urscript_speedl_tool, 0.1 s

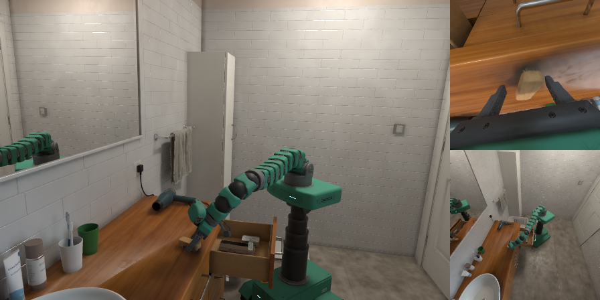R -115 594 1061, -58 81 7, -12 0 -99, 80. Camera 799, 1 20 98, 100 -3 0

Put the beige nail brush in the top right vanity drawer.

speedl(in_tool([-0.006, -0.009, 0.001, 0.02, 0.04, 0.00]), a=5)
rq_move(81)
